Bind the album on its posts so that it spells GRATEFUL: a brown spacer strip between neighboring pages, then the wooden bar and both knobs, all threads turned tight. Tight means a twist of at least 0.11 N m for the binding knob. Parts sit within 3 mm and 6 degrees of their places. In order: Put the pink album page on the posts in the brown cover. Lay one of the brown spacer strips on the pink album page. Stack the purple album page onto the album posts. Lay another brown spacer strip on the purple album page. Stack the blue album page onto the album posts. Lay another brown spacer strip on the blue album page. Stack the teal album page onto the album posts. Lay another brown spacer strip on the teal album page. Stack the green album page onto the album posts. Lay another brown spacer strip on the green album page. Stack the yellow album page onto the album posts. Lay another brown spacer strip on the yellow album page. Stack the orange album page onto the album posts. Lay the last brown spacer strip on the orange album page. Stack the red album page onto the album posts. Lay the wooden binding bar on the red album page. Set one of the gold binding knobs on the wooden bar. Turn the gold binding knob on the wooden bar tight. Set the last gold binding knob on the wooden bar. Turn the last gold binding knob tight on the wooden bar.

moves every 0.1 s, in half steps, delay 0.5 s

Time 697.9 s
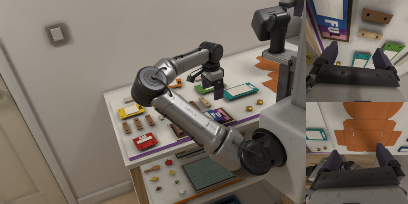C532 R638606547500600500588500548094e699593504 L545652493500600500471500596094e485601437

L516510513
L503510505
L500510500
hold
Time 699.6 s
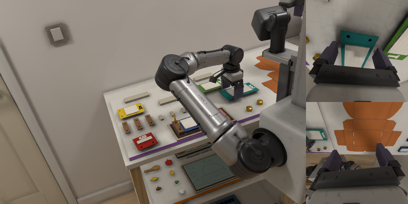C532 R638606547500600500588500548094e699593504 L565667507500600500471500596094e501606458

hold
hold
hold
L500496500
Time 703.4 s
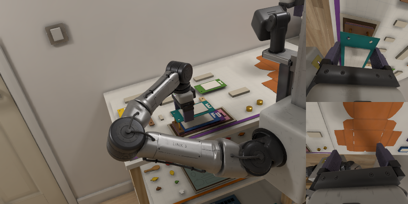C532 R638606547500600500588500548094e699593504 L508653459500600500471500596079e463619392

L500544500
L500534498
L500518498
L500510500
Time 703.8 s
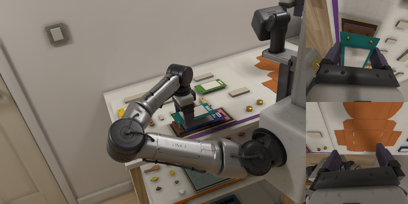C532 R638606547500600500588500548094e699593504 L508657459500600500471500596079e462621392

hold
hold
hold
L500500500500500502515
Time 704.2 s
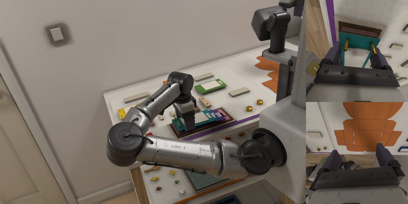C532 R638606547500600500588500548094e699593504 L508664459501600500470500595079e461624392

hold
hold
hold
hold
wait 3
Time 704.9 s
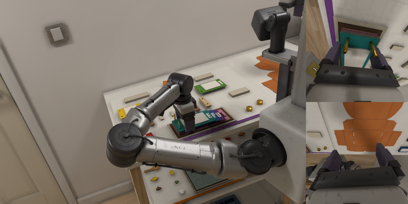C532 R638606547500600500588500548094e699593504 L508664459501600500470500596079e461624392

L500492500
L500480500e505486497
L498462502e509478495
L491442505
L473442514
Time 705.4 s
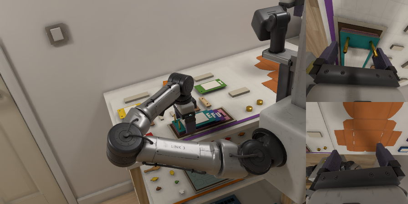C532 R638606547500600500588500548094e699593504 L508664459500600500471500596094e461624393

L451460526
L431482534
L417494542
L413506545e496510511
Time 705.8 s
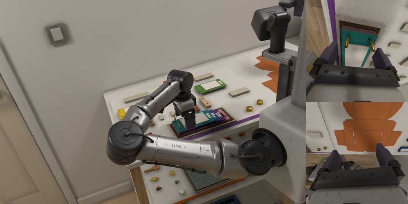C532 R638606547500600500588500548094e699593504 L507658459500600500470500596094e462620392

L413520545e496510513
L420530541e495514515
L431536534
L448532527
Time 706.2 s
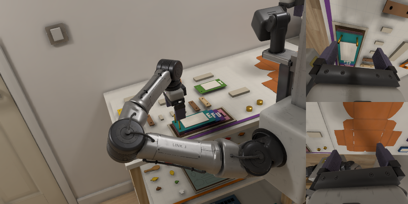C532 R638606547500600500588500548094e699593504 L495650465500600500471500596094e462622393

L469524517
L482516509
L493512503
L500510502
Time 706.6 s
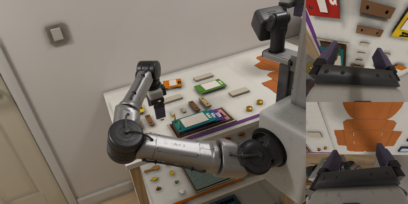C532 R638606547500600500588500548094e699593504 L477655474501600500470500596094e460624396

L500506500
L500502500
hold
hold
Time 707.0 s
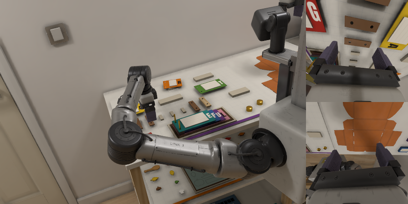C532 R638606547500600500588500548094e699593504 L470659477500600500471500596094e460626397

L500516500
L500530500
L502534500
L502526500
